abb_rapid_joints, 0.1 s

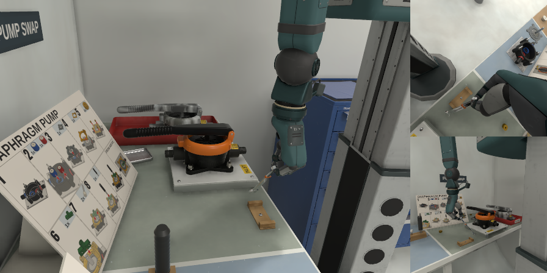R joints -50 68 117 -6 -56, 271 223 164, 17 -57 -80, -21 77 -60, 0, tips 16 41 122, 17 52 124, 6 45 63. Torso joints 982. Base. Camera 455 801 478, -3 -92 -39, -100 2 4
MoveAbsJ [-50.2,68.3,116.8,-5.7,-55.6], vmax, fine, tool0;
g_MoveTo 0.0;
Set_thumb [15.8,41.3,122.5];
Set_index [16.8,51.8,123.8];
Set_middle [6.3,45.0,62.7];
Set_torso [981.7];
Set_base [0.0,0.0,0.0];

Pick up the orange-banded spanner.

MoveAbsJ [-47.6,62.2,124.2,-6.6,-64.7], vmax, fine, tool0;
g_MoveTo 0.2;
Set_thumb [18.8,57.3,116.5];
Set_index [19.8,37.8,117.8];
Set_middle [6.2,44.3,63.4];
